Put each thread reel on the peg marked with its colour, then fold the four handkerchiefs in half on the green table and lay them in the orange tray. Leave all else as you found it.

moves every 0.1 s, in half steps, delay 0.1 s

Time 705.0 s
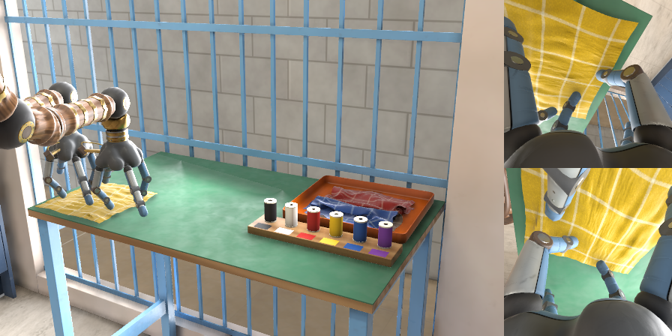C520 R407661628500600501584500554058t500461678i645500657m500539679r356500659e376577528 L366661650500600501416500446047t500534679i640500663m500467679r354500657e332585551

Rt500499501 Lt500500499m500505500
R499502498 Lt500493497i505500496m500508497r502500502
Lt500499499i506500495m500501500r499500500
Lt500495498i504500496m500505497r501500501
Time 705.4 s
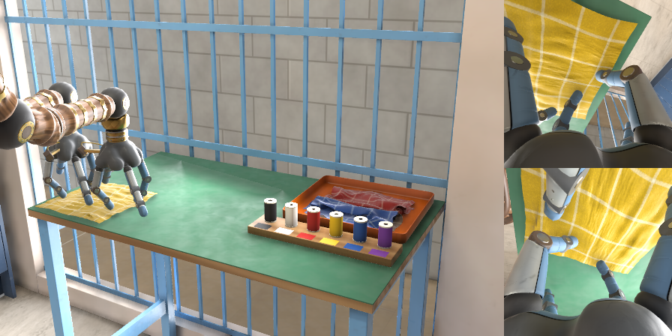C520 R407661628500600500584500554058t500461679i645500657m500539679r356500659e376577528 L366662650500600501416500446038t500531678i642500662m500473677r355500658e332585551

L501502498t500489495i499500501m500515493r505500504
Lt500482491i494500505m500525486r508500507
Lt500484492i492500506m500522488r508500506
Lt500509506i504500496m500485508r492500493
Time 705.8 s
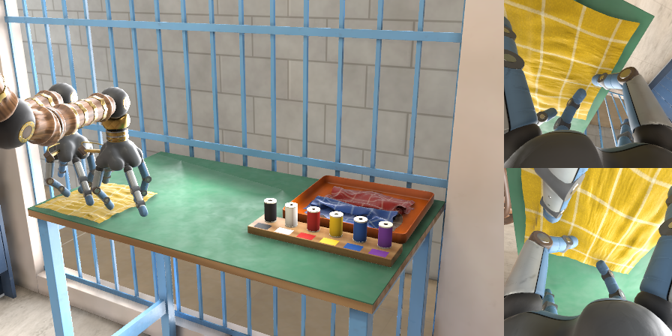C520 R407661628500600500584500554058t500461679i645500657m500538679r356500659e376577528 L366662650500600501416501446006t500517671i641500662m500491668r363500665e331585550

Lt500514509i507500494
hold
hold
Rt500500501 Lt500504501
